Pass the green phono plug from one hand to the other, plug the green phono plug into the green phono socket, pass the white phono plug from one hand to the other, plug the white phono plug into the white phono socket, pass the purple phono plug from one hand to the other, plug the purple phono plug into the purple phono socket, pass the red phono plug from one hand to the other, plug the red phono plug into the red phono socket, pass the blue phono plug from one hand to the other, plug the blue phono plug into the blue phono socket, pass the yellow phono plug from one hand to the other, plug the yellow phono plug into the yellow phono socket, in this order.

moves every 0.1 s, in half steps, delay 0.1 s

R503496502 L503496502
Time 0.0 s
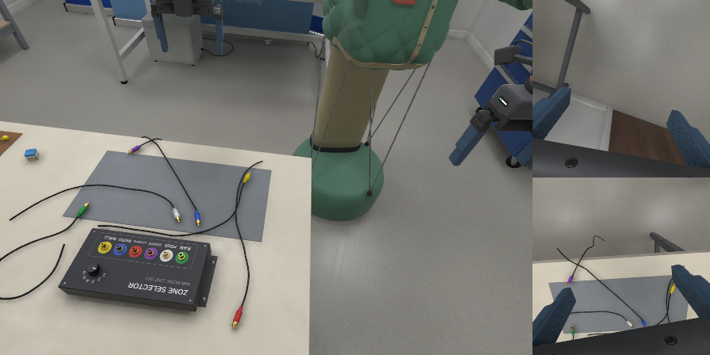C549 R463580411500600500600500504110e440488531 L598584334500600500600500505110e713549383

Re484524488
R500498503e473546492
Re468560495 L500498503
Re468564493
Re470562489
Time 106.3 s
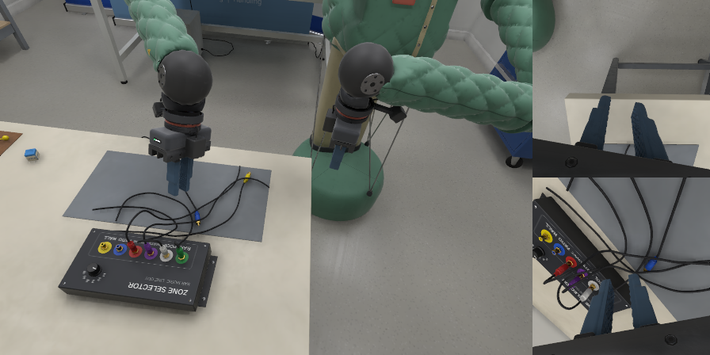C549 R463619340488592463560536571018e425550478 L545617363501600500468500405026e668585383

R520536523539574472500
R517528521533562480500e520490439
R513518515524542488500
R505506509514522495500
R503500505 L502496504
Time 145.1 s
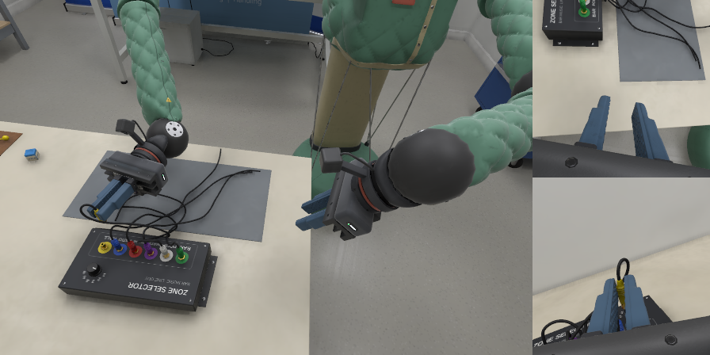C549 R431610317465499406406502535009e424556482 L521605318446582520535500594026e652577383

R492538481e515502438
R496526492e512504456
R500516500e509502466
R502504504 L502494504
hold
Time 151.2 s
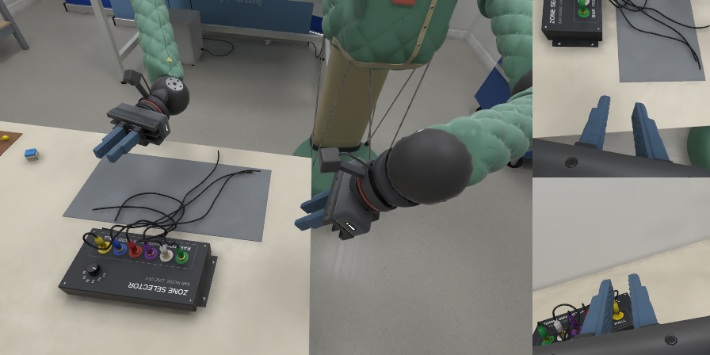C549 R430599344465499406406500535018e421558512 L521606319446582520535500594026e652577383

hold
hold
hold
hold
hold
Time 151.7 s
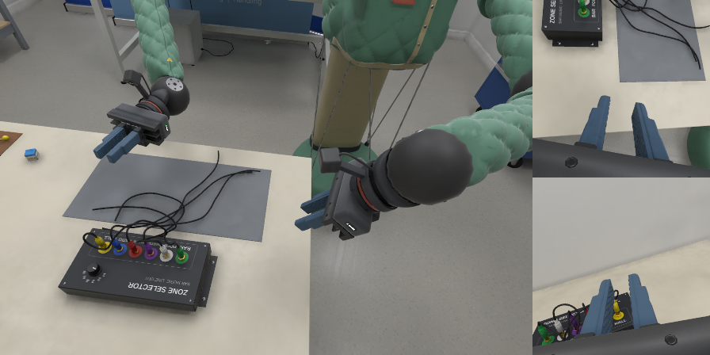C549 R430599344465499406406500535018e421558512 L521606319446582520535500594026e652577383

hold
hold
hold
hold
hold
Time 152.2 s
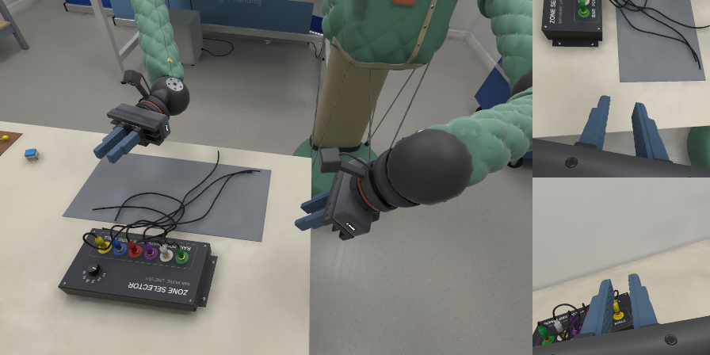C549 R430599344465499406406500535018e421558512 L521606319446582520535500594026e652577383

done
